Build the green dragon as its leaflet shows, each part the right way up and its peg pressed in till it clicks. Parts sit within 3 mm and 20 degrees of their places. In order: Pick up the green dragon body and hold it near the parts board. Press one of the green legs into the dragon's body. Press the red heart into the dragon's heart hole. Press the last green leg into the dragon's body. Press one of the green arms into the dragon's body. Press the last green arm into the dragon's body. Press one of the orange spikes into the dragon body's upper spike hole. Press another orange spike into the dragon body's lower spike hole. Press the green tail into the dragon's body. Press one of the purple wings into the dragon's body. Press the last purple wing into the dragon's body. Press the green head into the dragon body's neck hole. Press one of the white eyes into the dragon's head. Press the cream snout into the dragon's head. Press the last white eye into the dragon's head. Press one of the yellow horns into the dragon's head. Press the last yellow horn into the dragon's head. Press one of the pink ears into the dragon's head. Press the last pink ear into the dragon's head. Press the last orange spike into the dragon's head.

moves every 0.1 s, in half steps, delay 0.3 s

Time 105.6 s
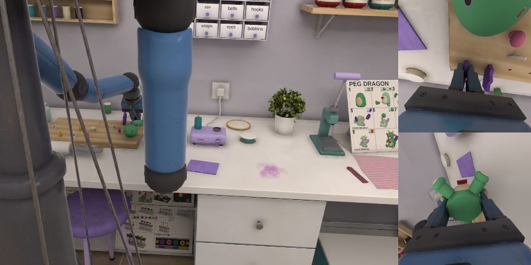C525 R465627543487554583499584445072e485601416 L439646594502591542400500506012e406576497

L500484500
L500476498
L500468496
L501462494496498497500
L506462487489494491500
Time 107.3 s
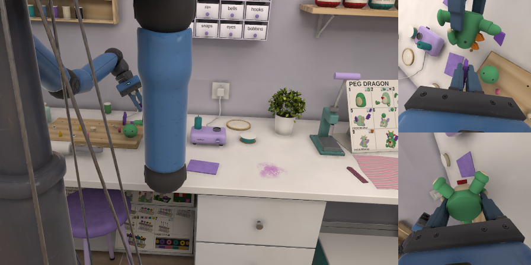C525 R465627543487554583499584445072e485601416 L452620564552582477416544468012e399576501

L505504493
hold
hold
L503502496500500498500
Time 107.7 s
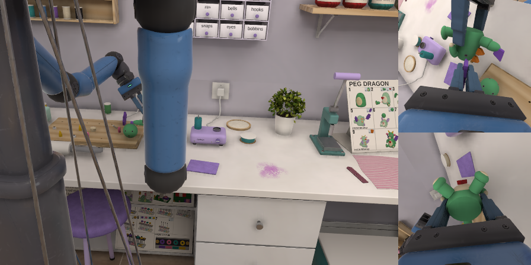C525 R465627543487554583499584445072e485601416 L455621559556578472418546465012e399578498

L507506491500498496500
L509508489500498496500
L509506491500500496500
L509504493
L505504493
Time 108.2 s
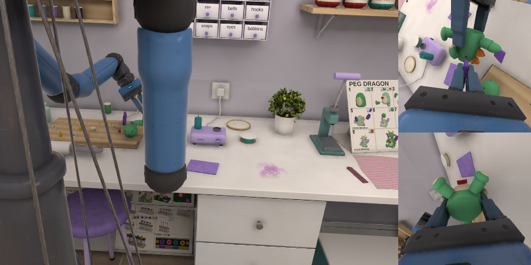C525 R465627543487554583499584445072e485601416 L456622558557577472419547464012e399578497

L503502496
hold
hold
hold
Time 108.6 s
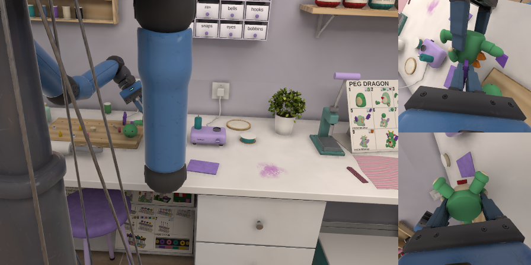C525 R465627543487554583499584445072e485601416 L458623556558576472420548464012e399579496

L501500496
L503504492
L504506487
L506504485
L508506483
